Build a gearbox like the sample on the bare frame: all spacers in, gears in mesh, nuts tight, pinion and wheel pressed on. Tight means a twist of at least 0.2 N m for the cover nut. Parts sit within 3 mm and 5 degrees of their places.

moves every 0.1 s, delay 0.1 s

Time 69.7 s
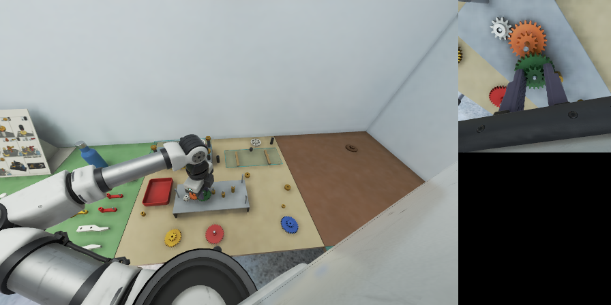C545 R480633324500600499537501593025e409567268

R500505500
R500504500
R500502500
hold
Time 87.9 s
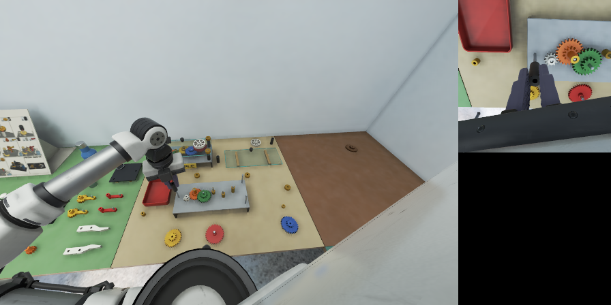C545 R455620325501600499594500533014e406569250

hold
hold
R500511500
R500522500
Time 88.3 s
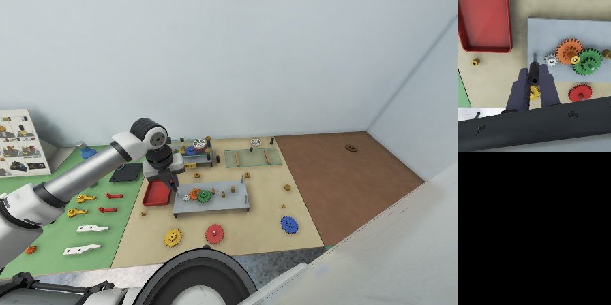C545 R455621325501600499594500533014e406569250

R500528500
R500526500
R500519500
R500511500500500500514
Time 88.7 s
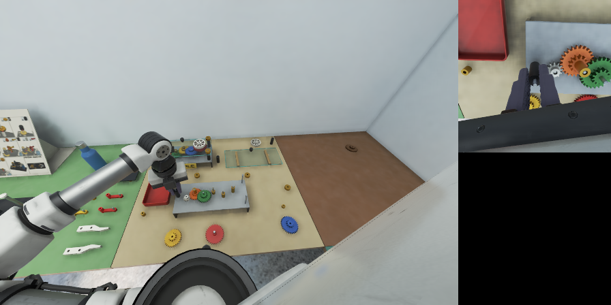C545 R455631325501600499594500533014e405574250

R500504500500500500510
R500501500
hold
hold
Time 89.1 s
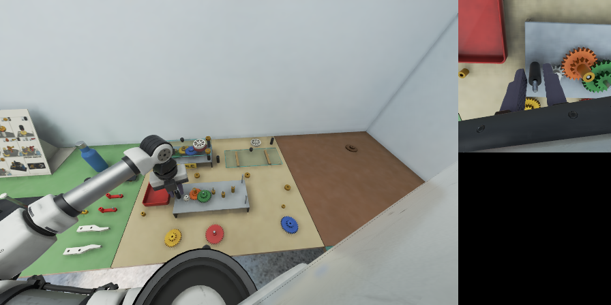C545 R455634325501600499594500533024e405576250

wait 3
R500488500
R501474501500499500500
R504464507500496500500
R509463515500492500500
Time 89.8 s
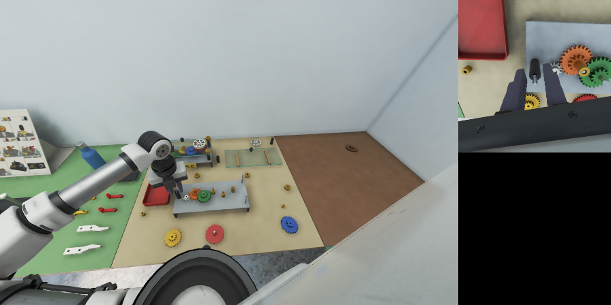C545 R455628325501600499594500534024e406573250

R518476528500488500500
R524490538500485500508
R527499544500484500500
R528500544500484500500
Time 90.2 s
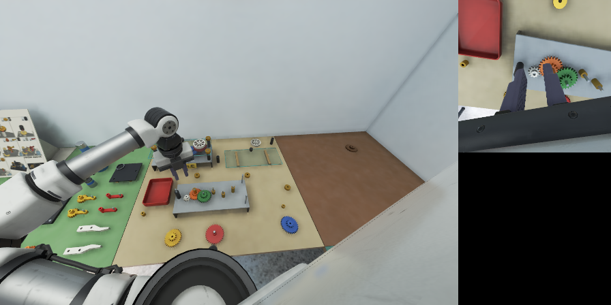C545 R462618336501600499587500549024e408565264

R528500544501483500500
R527500544501483500500
R527500544501484500500
R527501544501484500500
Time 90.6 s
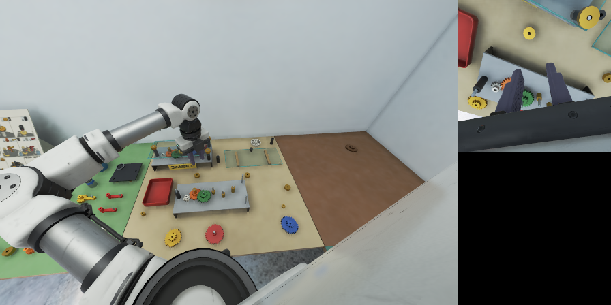C545 R474618355500600499572500569032e416562286

R527502544501483500500
R526506542500483500500
R522519536500484500500
R516531527501484500500
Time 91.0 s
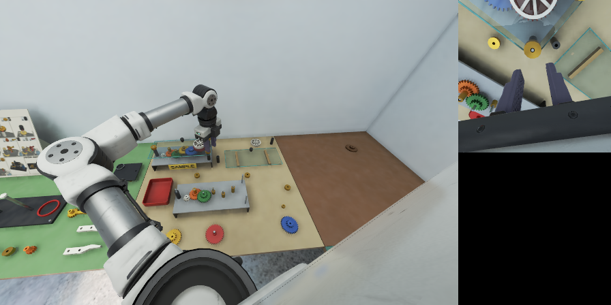C545 R485619374500600499553501585032e429562304

R508536515501486500500
R502535505501489500500
R500528500501493500500
R499519500501496500500
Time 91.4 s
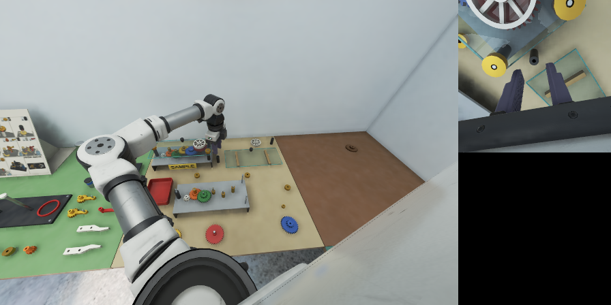C545 R490633381500600499535501594032e434568311

R499509500500498500500
R500503500
hold
hold
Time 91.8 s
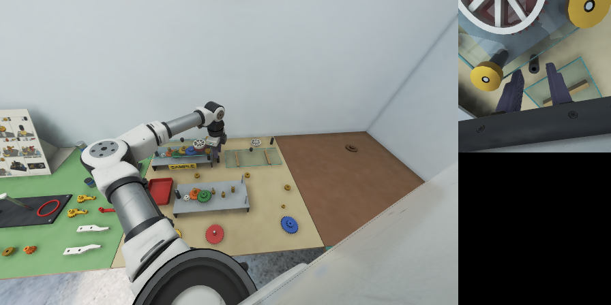C545 R490638381500600499531501595032e434570311

R499505499
R499511498
R500516499
R500516500
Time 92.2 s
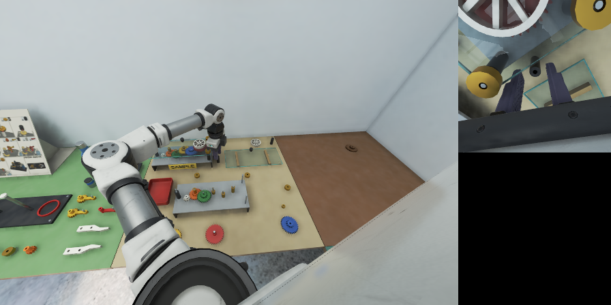C545 R490641381500600499531501595032e433571311

R500512500
R500506500
hold
R500501500
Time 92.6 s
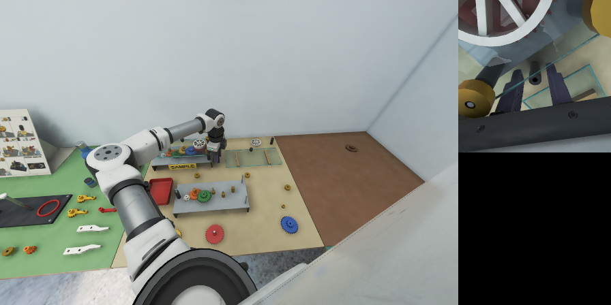C545 R490645381500600499531501595032e433574311

R500500500500500500468
hold
R500500500
hold
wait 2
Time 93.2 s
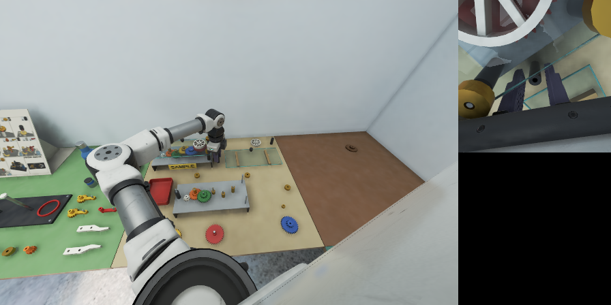C545 R490645381500600499531501595020e433574311

hold
hold
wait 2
R502489495500502500500
R505479489500504500500
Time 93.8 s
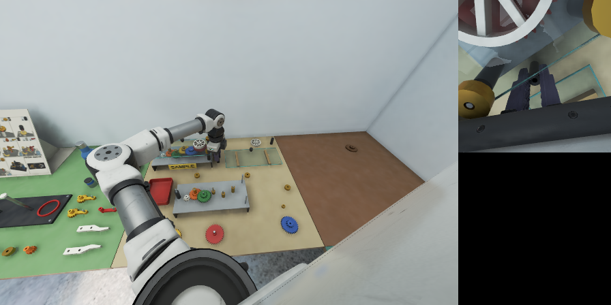C545 R490645381500600499531501595015e433574311

R511475477500508500500
R517477466500512500500
R519479459500515500500
R520480457499515500500
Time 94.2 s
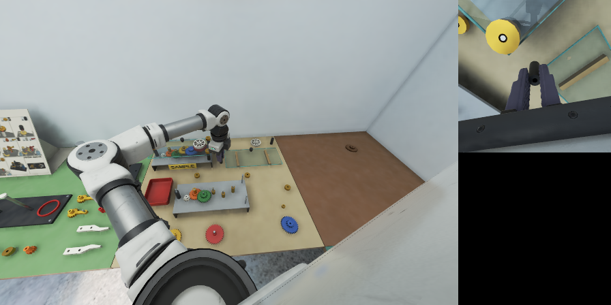C545 R495635369500600500544500590015e430568308

R521480457499515500500
R521480457499515500500
R520480457500515500500
R520480457499515500500
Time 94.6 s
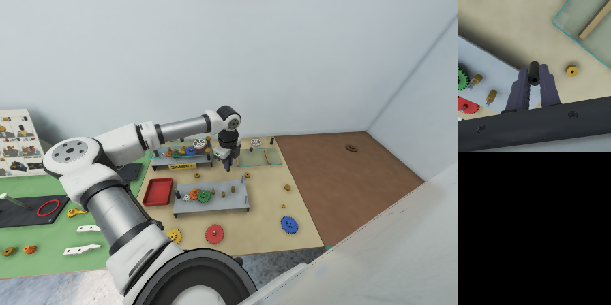C545 R503627353500600500561500579015e428563303

R521480458499515500500
R521480458499515500500
R521480457499515500500
R520482459499514500500
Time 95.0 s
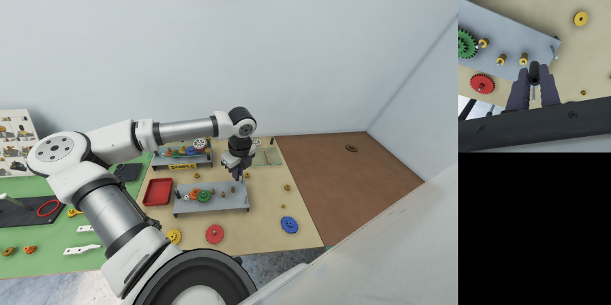C545 R512617332499600500579501561015e427557301

R517490465499512500500
R514499472499510499500
R508508485500507499500
R503512495500504500500
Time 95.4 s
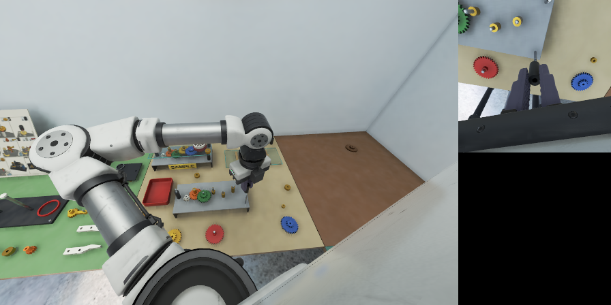C545 R518614318500600499588501547015e430555302

R501509500
hold
R500500500
hold
hold
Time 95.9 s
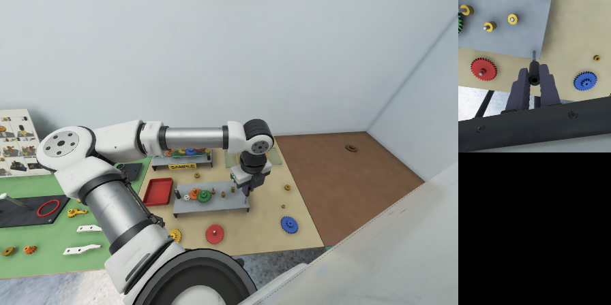C545 R519617318499600499589501545015e430556304

R499501500
R499502500
R499504500
R500504500
R500504500
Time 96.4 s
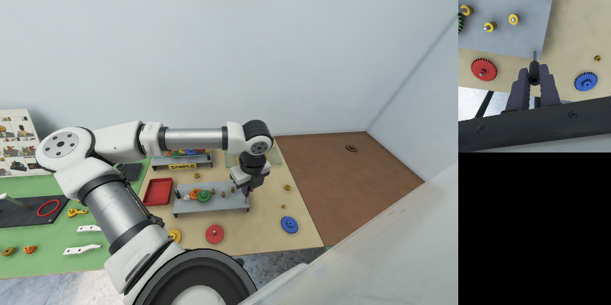C545 R518618318499600499589501545015e430557303

R500504500
R500504500
R500503500
hold
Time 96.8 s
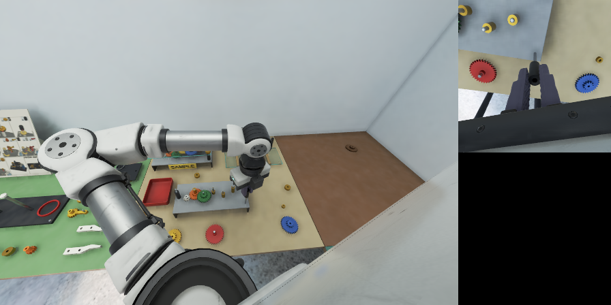C545 R518620318499600499589501545015e430558304

hold
hold
R500511500
R500522500
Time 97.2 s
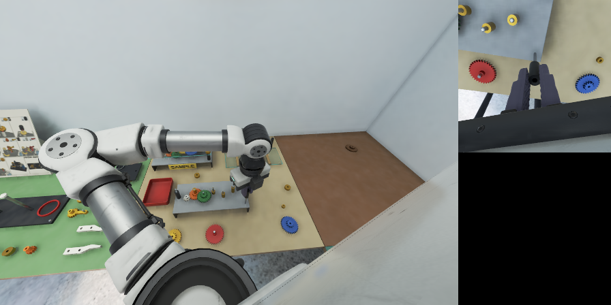C545 R518621318499600499589501545015e430558304

R500527500
R500526500
R500519500
R500511500500500500514
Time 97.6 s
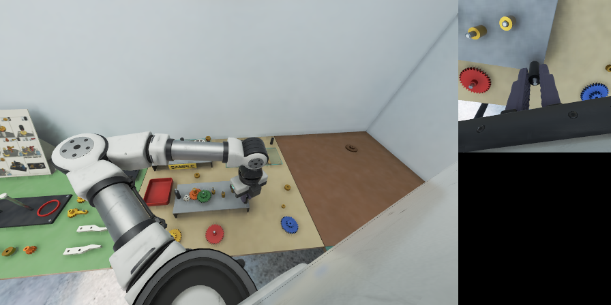C545 R519632318499600499589501545014e430562305

R500505500500500500509
hold
hold
hold
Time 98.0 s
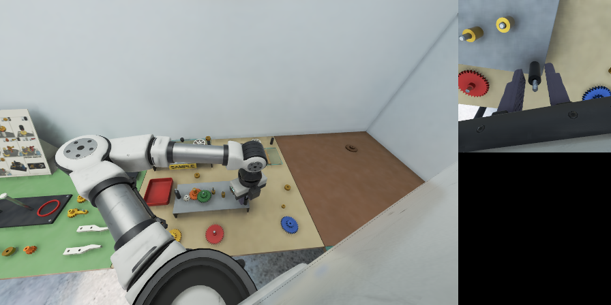C545 R519634318500600499589501545029e430564306

hold
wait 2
R500489500
R500479500
R500474500
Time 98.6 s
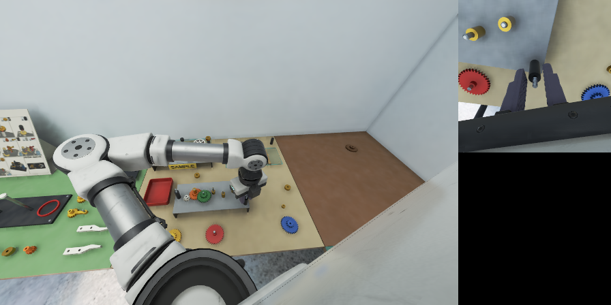C545 R519632318500600499589501545023e430563306

R500475500
R500479500
R500485500
R500492500
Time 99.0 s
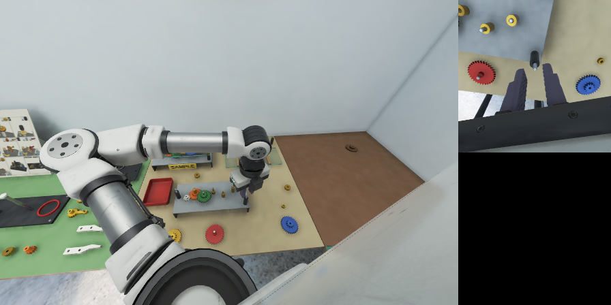C545 R519621318500600499589501545023e430558304

hold
hold
hold
B498502497
B493508489
